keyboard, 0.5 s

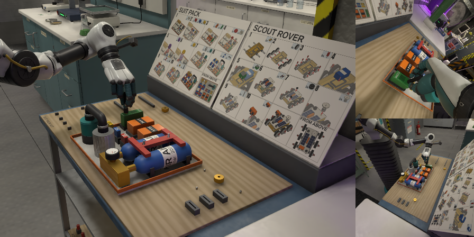R -164 451 1107, 0 100 -5, 59 -4 -81, 13, tips 15 31 125, 24 58 126, 6 61 126, -10 43 56, -22 42 51. Base. Camera 535, 0 42 91, 100 0 0

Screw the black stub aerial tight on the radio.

> a1 f4 s1 i1 q51 z8 thumb 0 3 0 index 0 -1 0 middle 0 -1 0 ring 1 -3 7 little 1 -2 8
